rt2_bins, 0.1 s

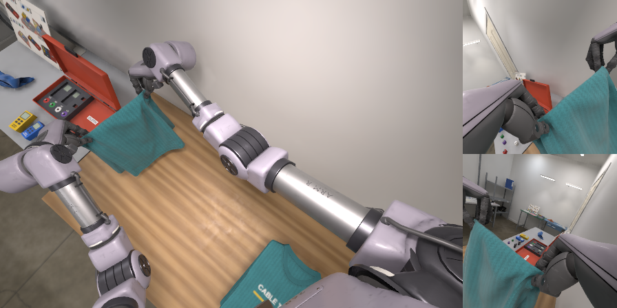R 735 23 1177, 2 36 -93, 80 56 23, 4, tips 15 35 124, 21 53 126, 5 55 125, -11 47 122, -28 48 109. L 669 231 1177, 23 -27 -93, -97 -1 -24, 3, tips 15 -33 125, 21 -50 126, 5 -51 126, -11 -48 122, -28 -48 110. Base. Camera 209 -27 1736, 32 -18 -93, -49 -87 0

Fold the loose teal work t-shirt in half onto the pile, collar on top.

0 128 128 134 128 128 128 255 128 128 128 128 128 128 128 128 128 128 128 128 128 128 128 128 128 135 128 128 128 255 128 128 128 128 128 128 128 128 128 128 128 128 128 128 128 128 128 128
